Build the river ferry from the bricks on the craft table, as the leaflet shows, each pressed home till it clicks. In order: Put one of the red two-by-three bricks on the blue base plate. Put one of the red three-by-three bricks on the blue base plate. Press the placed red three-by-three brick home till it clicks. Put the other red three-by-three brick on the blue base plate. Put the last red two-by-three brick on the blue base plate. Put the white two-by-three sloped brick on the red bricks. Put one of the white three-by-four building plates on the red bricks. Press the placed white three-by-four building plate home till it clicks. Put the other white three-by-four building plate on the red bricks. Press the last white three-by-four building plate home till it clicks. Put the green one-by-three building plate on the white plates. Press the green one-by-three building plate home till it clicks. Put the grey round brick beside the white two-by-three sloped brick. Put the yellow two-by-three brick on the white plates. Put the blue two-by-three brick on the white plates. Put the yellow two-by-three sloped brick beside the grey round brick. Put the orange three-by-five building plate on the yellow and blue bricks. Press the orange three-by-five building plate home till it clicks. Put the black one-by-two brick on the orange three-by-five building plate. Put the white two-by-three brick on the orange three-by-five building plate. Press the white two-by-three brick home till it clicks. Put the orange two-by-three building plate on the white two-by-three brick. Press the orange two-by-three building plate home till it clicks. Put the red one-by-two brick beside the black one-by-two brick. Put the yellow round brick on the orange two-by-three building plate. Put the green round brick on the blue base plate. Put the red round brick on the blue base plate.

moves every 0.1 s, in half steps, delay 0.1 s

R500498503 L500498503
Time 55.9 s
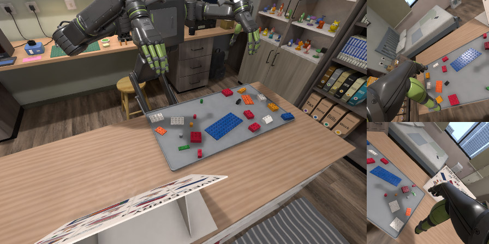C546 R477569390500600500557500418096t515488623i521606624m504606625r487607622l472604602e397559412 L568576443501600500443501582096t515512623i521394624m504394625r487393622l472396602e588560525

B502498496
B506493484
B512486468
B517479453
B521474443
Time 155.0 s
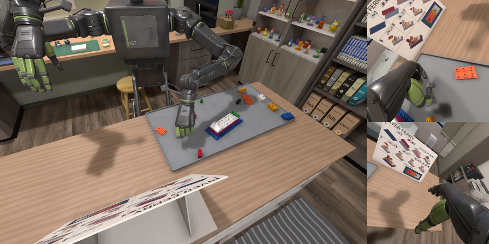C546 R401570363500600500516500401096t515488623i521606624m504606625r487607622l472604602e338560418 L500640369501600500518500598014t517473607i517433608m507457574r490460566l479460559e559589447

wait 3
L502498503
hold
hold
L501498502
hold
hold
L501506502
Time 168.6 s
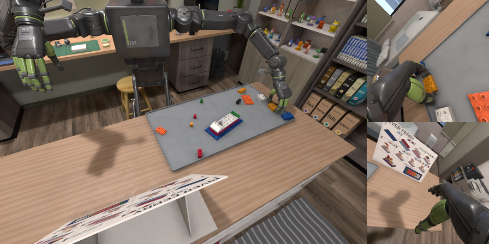C546 R401569364500600500516500401096t515488623i521606624m504606625r487607622l472604602e338559418 L622643419500600500469500595044t515483624i523424625m506424625r490460565l479461559e580564501

Lt502468491i499514497m499514496
Lm499515496r500500497l501499497
Lt503468491i498517497m499517496r500500497
L498494501l500500498
L497484502r499500497l500500498
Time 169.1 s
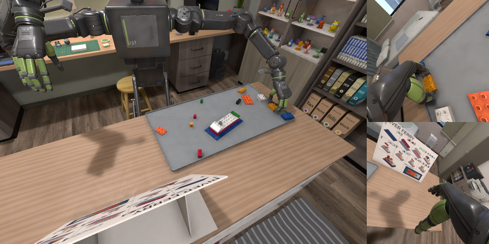C546 R401569364500600500516500401096t515488623i521606624m504606625r487607622l472604602e338559418 L623643419500600500469500595042t515481624i523424625m506424625r491460561l479460555e580564501

L494472499
L484456495m500516495r500499497l500499498
L467446490500496500500
L440448478500490500500
L415458467500486500500t502468490r500499498l500499499
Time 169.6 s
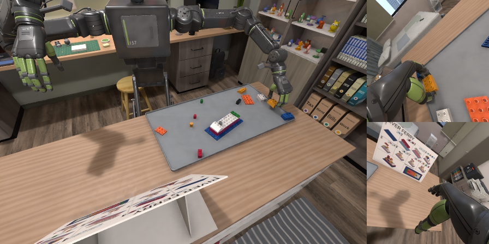C546 R401569364500600500516500401096t515488623i521606624m504606625r487607622l472604602e338559418 L615632416500600500466500594042t516481624i523424625m506424625r490459557l479459552e580560505

L401472460500482500500
L398486459500482500500
L396494459500482500500r499499499
L396496459498480501500
L397496458498480501500
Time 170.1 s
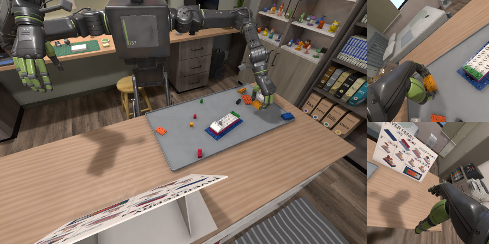C546 R401570364500600500516500401096t515488623i521606624m504606625r487607622l472604602e338559418 L588629405500600500451500587042t515481624i523424625m506424625r490458556l478458551e580563501

L397496458500482500500e502536440
L396498459500482500500e499534433
L402500461500484500500e493538425
L427510473500488500500
L456516486500492500500
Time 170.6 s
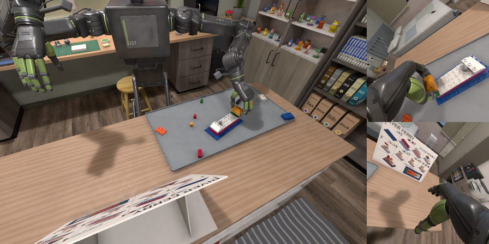C546 R401570363500600500516500401096t515488623i521606624m504606625r487607622l472604602e338560418 L563629394500600499438501579042t515481624i523424625m506424625r490457556l478458551e579573484

L479516496
L493512500
L498506501
L498502501
L500500503
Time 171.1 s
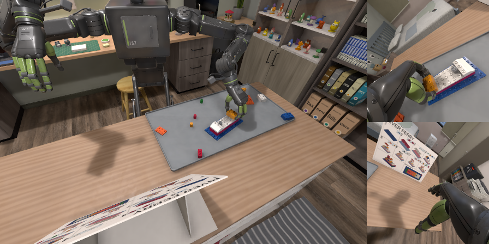C546 R401569364500600500516500401096t515488623i521606624m504606625r487607622l472604602e338560418 L560632393500600499437501578042t515481624i523424625m506424625r490457556l478458551e579575482

L500500503
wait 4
L501498502
hold
hold
hold
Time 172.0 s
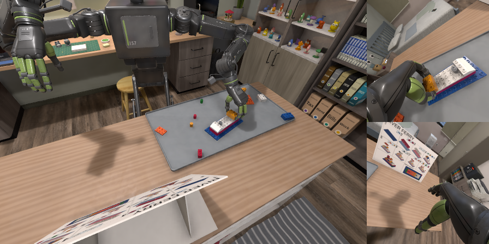C546 R401570364500600500516500401096t515488623i521606624m504606625r487607622l472604602e338560418 L560633393500600499437501578042t515481624i523424625m506424625r490457556l478458551e579575482

L501498504498500501500
L502500506
L501502504
hold
L500502500
L500502500
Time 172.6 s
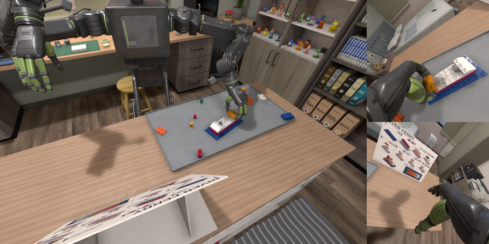C546 R401570364500600500516500401096t515488623i521606624m504606625r487607622l472604602e338560418 L561633394500600499437501578042t515481624i523424625m506424625r490457556l478458551e579575483

hold
hold
L500508503
L500514503
L500518503
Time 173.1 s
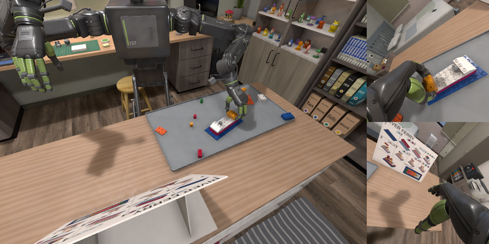C546 R401569364500600500516500401096t515488623i521606624m504606625r487607622l472604602e338560418 L561634394500600498437501578042t515481624i523424625m506425625r490457556l478458551e579575483

L501520502
L501522502
L501526502
L500526503
L500526503
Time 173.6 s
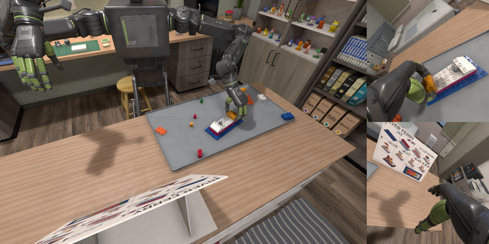C546 R400569364500600500516500401096t515488623i521606624m504606625r487607622l472604602e338560418 L561635393500600498437502578042t515482624i523425625m506425624r490457556l478458551e579576483

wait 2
L500512503t501483497i500508499m500508498
L500502503t500501500i500501500m500501500
L500500503t500502500i500498500m500498500
L500500503t500504500i500496500m500496500
Lt500507500i500492500m500492500r500501502l500501502
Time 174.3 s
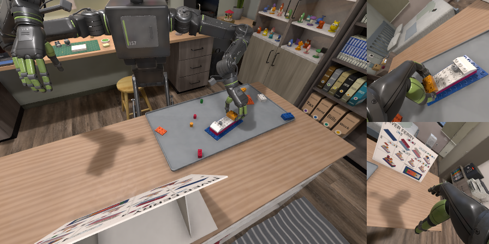C546 R401570363500600500516500401096t515488623i521606624m504606625r487607622l472604602e338560418 L561635393500600499437501578046t515485624i523424625m506424625r490457556l478458551e579575482

Li500494500r500502506l500501504
Lt500503500m500497500r500501505l500501503
L498496501i501499500l501502503
L498484501r500500502l501502503
L501470502r500500502l501501504
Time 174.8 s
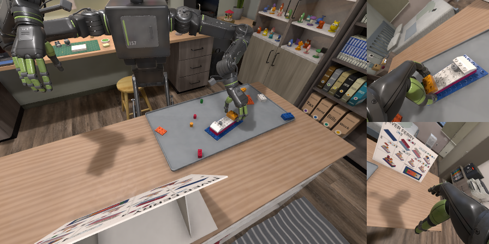C546 R401569364500600500516500401096t515488623i521606624m504606625r487607622l472604602e338560418 L561635394500600499437501578058t515490624i523417625m506417625r490459561l478461556e579575483

L518458504500492500500r500500502
L539454505500482500500r500500502
L572468508500468500500r500500502
L604486511500454500500r500500502l500500501
L618496513500446500500
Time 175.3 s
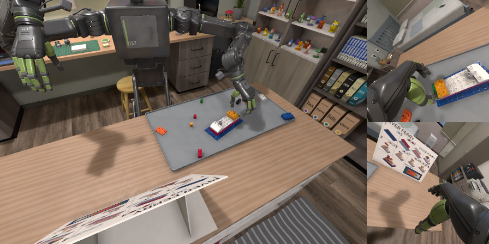C546 R401569364500600500516500401096t515488623i521606624m504606625r487607622l472604602e338560418 L573626395500600499424500565058t515490624i524417625m506417625r490459564l479461559e579572485

L621500513500444500500r500501501
L621498513500446500500e498500484
L621498513500446497500e496498475
L622498515500444497500e493504465
L618502513500446497500e488516451
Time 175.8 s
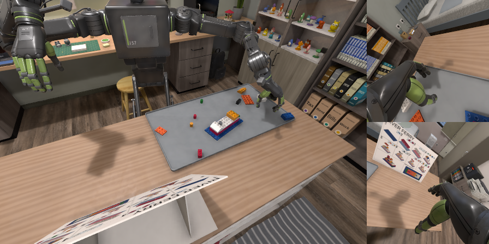C546 R401569364500600500516500401096t515488623i521606624m504606625r487607622l472604602e338560418 L606626398499600499402500518058t515490624i524417625m506417625r490460566l478461560e579572480

L610512512500450497500e484518442
L601522511500454500500
L574528509499466498500
L542534506500480497500
L520528503500490497500
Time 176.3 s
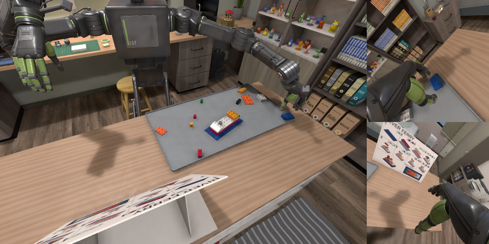C546 R401570363500600500516500401096t515488623i521606624m504606625r487607622l472604602e338559418 L632632401499600499402499478058t515490624i524417625m506417625r490460566l478461560e574577465

L507516502
L500508500
L498502501
L497500502
hold
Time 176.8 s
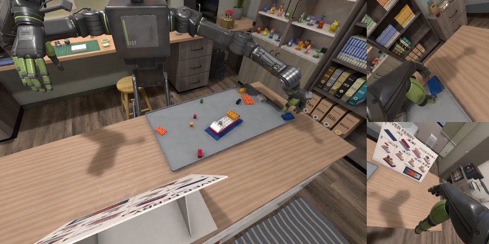C546 R401569364500600500516500401096t515488623i521606624m504606625r487607622l472604602e338559418 L634636401500600499403500475058t515490624i524417625m506417625r490460566l478461560e572578463

hold
L497506502
L497514502502500499500
L497520502
L496518501
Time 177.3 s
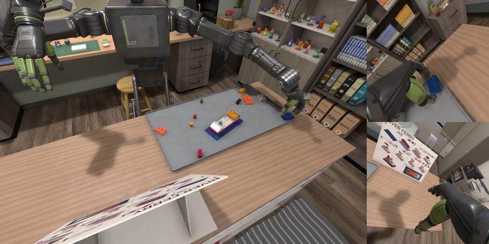C546 R401569364500600500516500401096t515488623i521606624m504606625r487607622l472604602e338559418 L634639401500600500403500475058t515490624i524417625m506417625r490460566l478461560e572580462

L497514500
L498508501t500493501i500506500m500505501
Lt500487501i500512500m500511501
L497502502t500488500i500512500m500512500
Lt501500499i499501499m500501499
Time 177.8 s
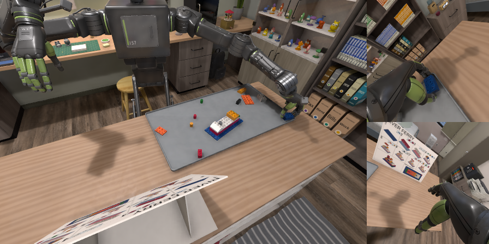C546 R401569364500600500516500401096t515488623i521606624m504606625r487607622l472604602e338559418 L635641401501600500403501475047t515482625i524420626m506421626r490460566l478461560e571581462

Lt501490498i499505499m500505498r500499498l501499498
Lt501478494i498511498m500511496r500500497
Lt502471492i498516498m500515496r500500497l501500497
Lr500500497l501500497
Lt500472492i498520497m500520495r500500497
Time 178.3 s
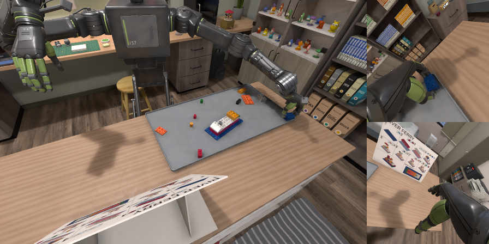C546 R401570364500600500516500401096t515488623i521606624m504606625r487607622l472604602e338559418 L634642401501600500403501475043t518478624i524420625m506420625r490460563l479461557e571581461

L496500501r500500497l500500498
L494486502t499472492r500500497l500500498
L490470500500504503500l500500498
L479448499498508501500t498473491r500499497l500499498
L465438497500514500500t500470491m499516495l500499498
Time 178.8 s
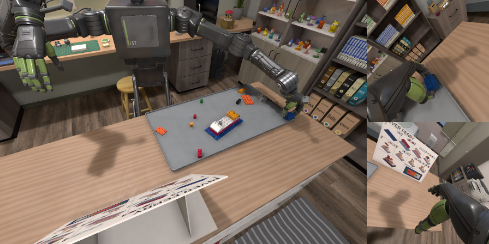C546 R401570363500600500516500401096t515488623i521606624m504606625r487607622l472604602e338559418 L633638401500600500403500477042t516479624i523422626m506423626r490460559l479460554e573579465

L437440493500526500500
L409448486500536500500
L392464484500542500500t503469491i499516497m500516495r500499499l500499499e516482548
L384478483501546502500e512482539
L381490483500548503500
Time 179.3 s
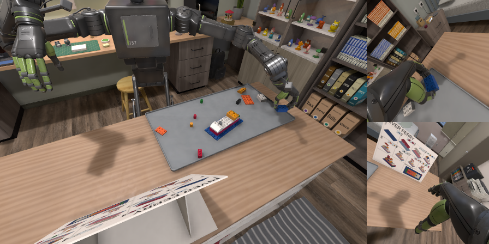C546 R401569364500600500516500401096t515488623i521606624m504606625r487607622l472604602e338559418 L612625398501600500400501506042t514480624i523423626m506423625r490459557l478459551e578573477

L380496481500548503500r499498499
L381498483501548502500
L381498483500548500500
L380498481498548501500
L380500481500548503500
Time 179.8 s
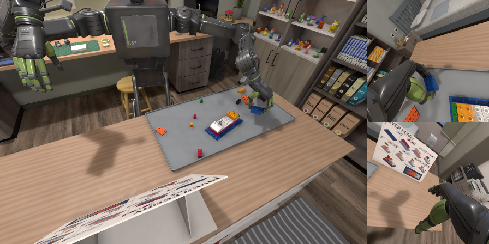C546 R401570364500600500516500401096t515488623i521606624m504606625r487607622l472604602e338559418 L580625392501600499413501549042t514480624i523423626m506423625r490457556l478458551e578574480

L384504483501548502500t504469490e495508481
L393508486501544502500e493508475
L429518489498528501500e494510482
L468530497498512501500
L491528502
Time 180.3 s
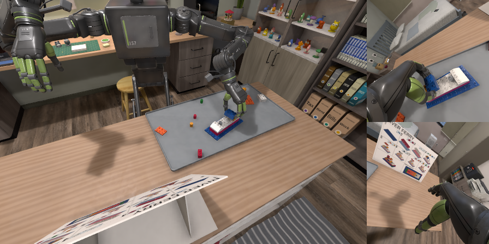C546 R401569363500600500516500401096t515488623i521606624m504606625r487607622l472604602e338559418 L554628388501600499436501577042t516480624i523423626m506423625r490457556l478458551e577577475

L500516503
L501508502500500500500
hold
hold
L498498501
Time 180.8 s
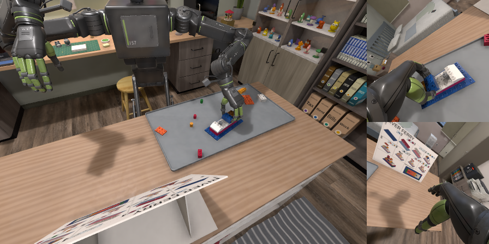C546 R401570364500600500516500401096t515488623i521606624m504606625r487607622l472604602e338559418 L554632388500600499436501577042t516480624i523423626m506423625r490457556l478458551e577578475

hold
hold
L503498508498506497500
L506498511495510494500
L504498509495506494500
hold
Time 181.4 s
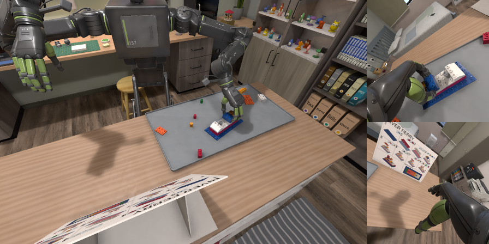C546 R401569364500600500516500401096t515488623i521606624m504606625r487607622l472604602e338559418 L555632389503600497440505580042t516480624i523423626m506423625r490457556l478458551e577577478

hold
L498500501
L498502501
L500502503
L500502503
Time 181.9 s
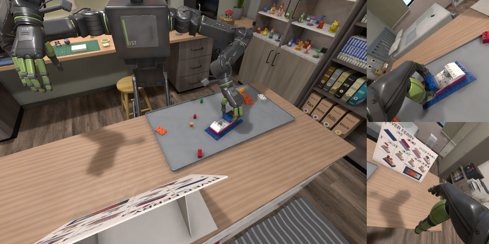C546 R401570364500600500516500401096t515488623i521606624m504606625r487607622l472604602e338559418 L555633389504600497440505580042t516480624i523423626m506423625r490457556l478458551e577577478

L500502503
L498502501
hold
hold
L500506503
L498512501
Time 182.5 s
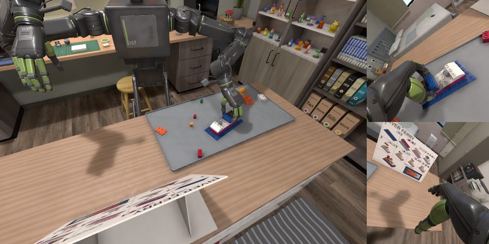C546 R401570364500600500516500401096t515488623i521606624m504606625r487607622l472604602e338559418 L555633389504600496440505580042t516480624i523423626m506423625r490457556l478458551e577577478

L500516500
L500518500
L501522502t504470491
L501526502
Lt503469491i499516497
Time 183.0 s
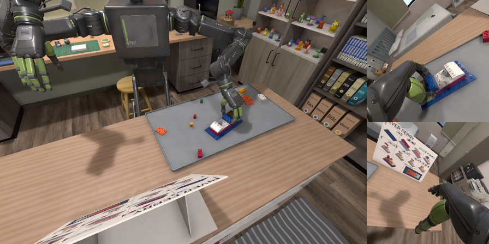C546 R401569364500600500516500401096t515488623i521606624m504606625r487607622l472604602e338559418 L555634389504600495440506580042t515480624i523423625m506424625r490457556l478458551e577578477

hold
hold
L500512503t501484497i499508499m500508498
L500500503503502500500t501500500i499500500m500501500
L501498502t500502500i500498500m500498500
Lt500504500i500496500m500496500
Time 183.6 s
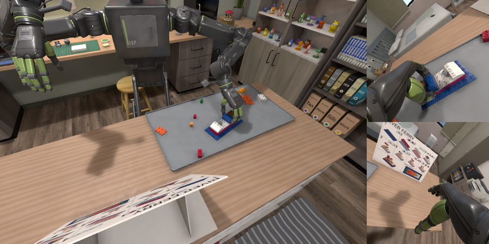C546 R401570363500600500516500401096t515488623i521606624m504606625r487607622l472604602e338559418 L555634389504600497440505580044t516482624i523422625m506423625r490457556l478458551e577578477

Lt500508500i501493500m500492500r500501502l500501501
Lt500508500i500496500m500495500r501504503l500500503
Lt500505500i500498500r500501505l500501503
L498496501t500501500r500501504l501502505
L498486501t500499500r500499505l501501503
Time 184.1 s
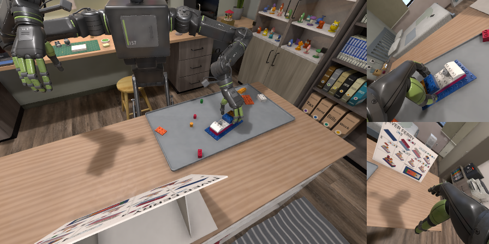C546 R401569364500600500516500401096t515488623i521606624m504606625r487607622l472604602e338559418 L555634389504600497441505580059t515490624i523417626m506417625r490459560l478459554e577578478

L500472503r500501505l500500503
L507462515500508500500l500500502
L517458535500520500500r500500502
L532472561501538502500r500500501l501500501
L544490584501552502500l501500501
